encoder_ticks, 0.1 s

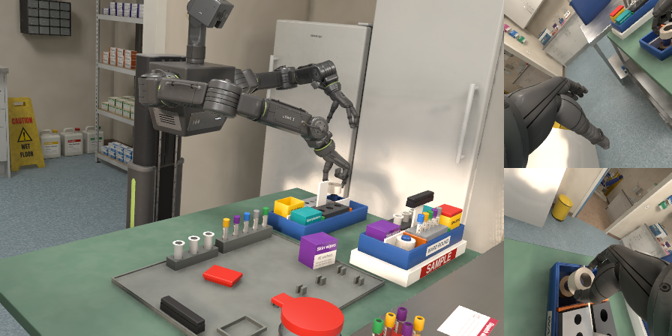R joints 96 14 -109 75 87 -39 22, 605 49 95, 0 0 -100, 71 71 0, 25, tips 12 13 104, 12 62 105, 6 38 53, -8 36 47, -18 35 43. L joints 128 87 -113 123 78 -72 38, 456 359 229, 0 0 -100, -100 0 0, 81, tips 13 10 103, 18 -89 104, 3 -90 105, -11 -90 102, -24 -88 86. Torso joints 726. Base. Camera 1240 -1399 552, -53 81 -27, 82 57 9
3139,2206,803,2906,3035,1607,2299,25,12,13,104,12,62,105,6,38,53,-8,36,47,-18,35,43,3508,3039,762,3444,2934,1232,2476,81,13,10,103,18,-89,104,3,-90,105,-11,-90,102,-24,-88,86,726,0,0,2048

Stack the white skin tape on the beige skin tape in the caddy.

3134,2196,800,2896,3031,1608,2303,9,13,26,102,14,50,102,6,38,53,-9,36,47,-18,35,42,3508,3039,761,3444,2934,1232,2475,81,13,10,103,18,-89,104,3,-90,105,-11,-90,102,-24,-88,86,726,0,0,2048
